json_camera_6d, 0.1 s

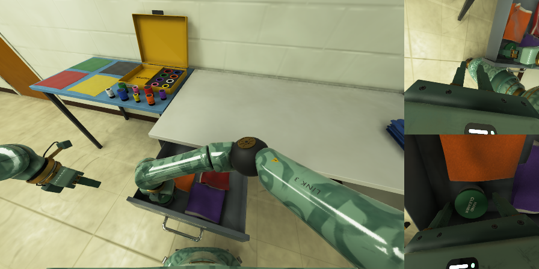R -158 252 559, 0 66 76, 100 5 -4, 91. L -383 171 474, 34 53 78, 91 4 -42, 26. Base. Head 0 49. Camera 1299, 0 -66 -75
{"right": {"position": [-0.158, 0.252, 0.559], "rotation": [0.066, -0.753, 0.654, 0.998, 0.051, -0.041], "gripper": 0.091}, "left": {"position": [-0.383, 0.171, 0.474], "rotation": [0.254, -0.850, 0.461, 0.906, 0.042, -0.422], "gripper": 0.026}, "base": [0.000, 0.000, 0.000], "head": [0.000, 0.849]}

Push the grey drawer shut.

{"right": {"position": [-0.155, 0.225, 0.529], "rotation": [0.067, -0.752, 0.655, 0.998, 0.052, -0.042], "gripper": 0.091}, "left": {"position": [-0.383, 0.171, 0.474], "rotation": [0.254, -0.850, 0.462, 0.906, 0.042, -0.421], "gripper": 0.026}, "base": [0.000, 0.000, 0.000], "head": [-0.002, 0.849]}
